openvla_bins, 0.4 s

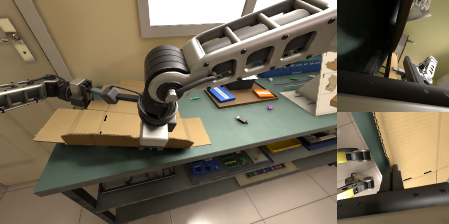R -56 72 341, -26 59 76, -6 -80 60, 3. L -210 -34 477, 96 26 9, 26 -74 -62, 50. Base. Head 6 41. Camera 1136, 0 -75 -66

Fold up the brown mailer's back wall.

128 128 128 128 128 128 1 128 128 128 128 128 128 0 128 128 128 128 128
